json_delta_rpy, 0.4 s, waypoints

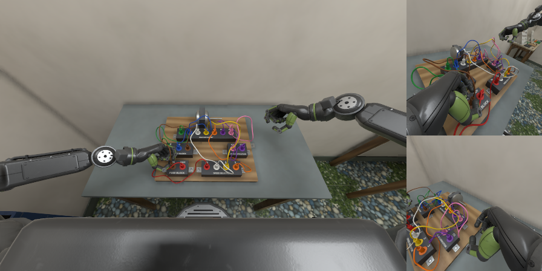R 429 -263 151, -25 54 -80, 91 40 -1, 12, tips 17 28 106, 17 66 108, 6 44 74, -10 41 66, -21 39 60. L 300 120 79, -33 -67 -67, -90 44 0, 8, tips 18 -30 107, 18 -64 108, 7 -43 74, -10 -40 66, -21 -39 60. Base. Head 0 56. Camera 92 0 589, 56 0 -83, 0 -100 0

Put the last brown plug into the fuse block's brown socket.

{"right": {"position": {"x": 0.3, "y": -0.5, "z": -0.1}, "rotation": {"roll": 0.0, "pitch": -0.1, "yaw": -0.2}, "thumb": {"thumb_x": -0.7, "thumb_y": -0.6, "thumb_z": 0.3}, "index": {"index_x": -0.5, "index_y": 0.4, "index_z": 0.5}, "middle": {"middle_x": 0.0, "middle_y": 0.0, "middle_z": 0.1}, "ring": {"ring_x": 0.0, "ring_y": 0.0, "ring_z": 0.1}, "little": {"little_x": -0.4, "little_y": -0.1, "little_z": -0.4}}, "left": {"position": {"x": 0.2, "y": -0.3, "z": 0.0}, "rotation": {"roll": -0.4, "pitch": 0.0, "yaw": 0.0}, "grip": 0.02, "thumb": {"thumb_x": 0.0, "thumb_y": -4.0, "thumb_z": 0.0}, "index": {"index_x": 1.0, "index_y": 5.9, "index_z": 0.1}, "middle": {"middle_x": 0.0, "middle_y": 0.1, "middle_z": -0.6}, "ring": {"ring_x": 0.0, "ring_y": 0.2, "ring_z": -0.4}, "little": {"little_x": 0.3, "little_y": -0.2, "little_z": 0.2}}, "base": {"forward": 0.1, "left": 0.0, "turn_left": 0.0}, "head": {"pan": 0.0, "tilt": -0.2}}
